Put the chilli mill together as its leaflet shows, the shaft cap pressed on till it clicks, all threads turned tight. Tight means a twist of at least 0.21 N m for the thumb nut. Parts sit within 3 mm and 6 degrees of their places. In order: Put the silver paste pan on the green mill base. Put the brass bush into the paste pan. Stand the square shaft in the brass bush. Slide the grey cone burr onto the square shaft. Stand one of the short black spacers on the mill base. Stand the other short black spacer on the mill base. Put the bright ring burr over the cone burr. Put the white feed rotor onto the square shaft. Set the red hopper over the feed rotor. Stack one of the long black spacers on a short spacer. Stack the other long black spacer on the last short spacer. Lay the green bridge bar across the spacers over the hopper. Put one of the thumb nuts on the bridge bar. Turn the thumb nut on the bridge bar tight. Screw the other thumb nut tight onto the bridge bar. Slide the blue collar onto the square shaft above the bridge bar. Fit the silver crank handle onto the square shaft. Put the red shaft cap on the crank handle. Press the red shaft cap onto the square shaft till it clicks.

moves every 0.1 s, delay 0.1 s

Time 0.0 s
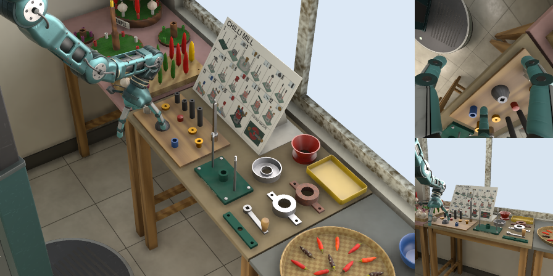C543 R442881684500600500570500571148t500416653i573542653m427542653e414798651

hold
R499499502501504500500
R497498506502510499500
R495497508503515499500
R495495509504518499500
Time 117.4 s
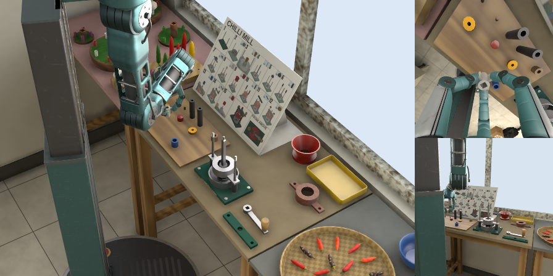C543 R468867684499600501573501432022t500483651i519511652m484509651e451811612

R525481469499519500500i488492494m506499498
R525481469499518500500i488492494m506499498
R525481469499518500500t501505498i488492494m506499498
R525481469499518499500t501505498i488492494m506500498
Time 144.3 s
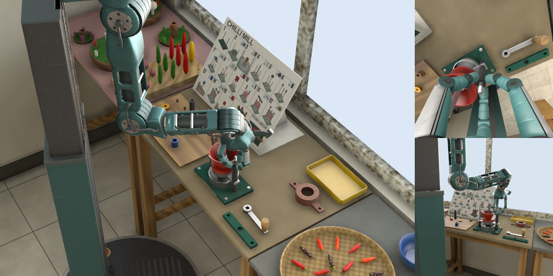C543 R522861614500600502456502410018t500480652i510506652m483510652e449811610

Ri507504500
hold
hold
hold
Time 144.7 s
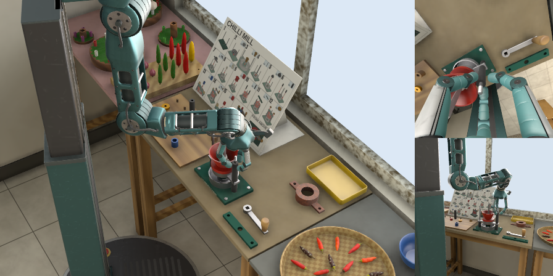C543 R522861614500600502456502410024t500479652i516509652m482511652e449811610

R499482501500497500500
R498464504500494500500
R496455513500491500500
R491457523500489501500t500498500i502501500m498501500
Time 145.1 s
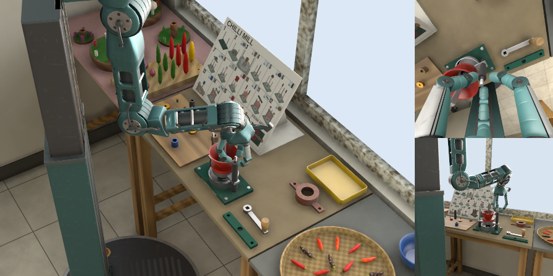C543 R521851615500600502461502408025t500479652i518510652m482511652e452811610

R487466535499488501500
R483478544499489500500
R480492549500491500500
R480502551501492500500
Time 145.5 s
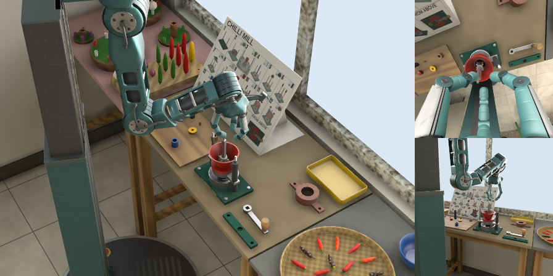C543 R516839628500600501475501403029t500477652i519511652m480511652e452811610

R480509551501493501500
R481513550500495501500
R481516549500496500500
R482518549501496500500
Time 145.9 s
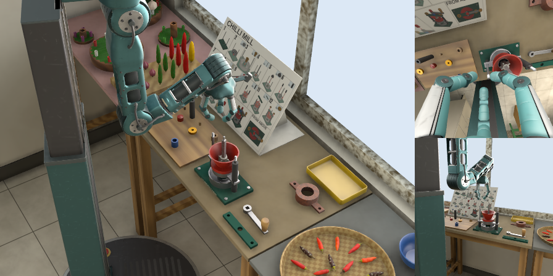C543 R508842650499600500485500401029t500477652i520511652m480512652e449811610

R481520548501496500500
R482520548501496500500
R482520548501496500500
R482521548501497500500
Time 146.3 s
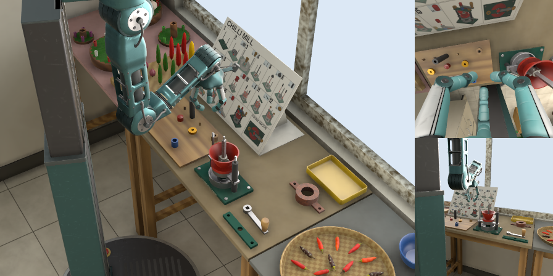C543 R500849670500600500491500400029t500477652i520511652m480512652e451811611

R482522548501497500500
R482522548501496500500
R483523546501496499500
R484523542500497499500
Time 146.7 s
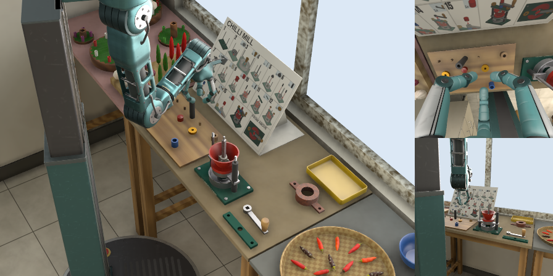C543 R492858690499600500497500400029t500477652i520511652m480512652e455810618

R488522533500498500500
R492519522
R496511510501499500500
R499504503
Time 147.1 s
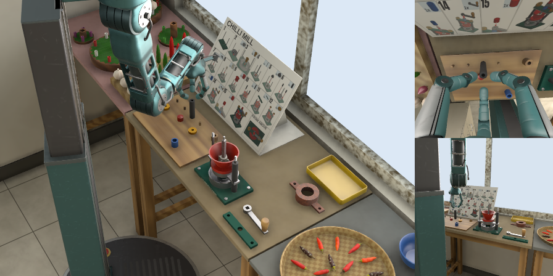C543 R487867704500600499500499400029t500477652i520511652m480512652e458809628

hold
hold
R501507499
R501514499t500502500i498499500m502499500
